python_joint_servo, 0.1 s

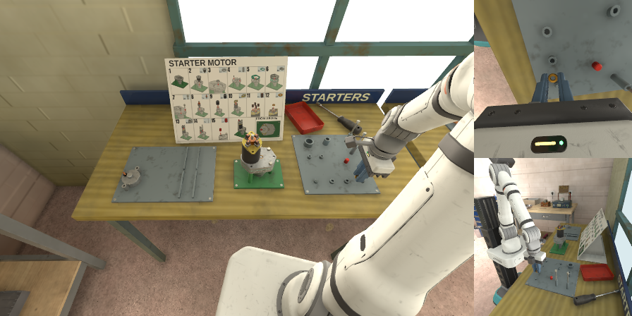R joints 19 15 125 0 39 -118, 444 -129 43, 0 0 -100, 99 16 0, 16. Torso joints 407. Camera -3 167 605, 60 14 -79, 23 -97 0
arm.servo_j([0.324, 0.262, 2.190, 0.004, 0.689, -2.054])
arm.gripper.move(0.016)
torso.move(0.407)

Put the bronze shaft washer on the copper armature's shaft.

arm.servo_j([0.247, 0.181, 2.200, 0.005, 0.761, -1.978])
arm.gripper.move(0.000)
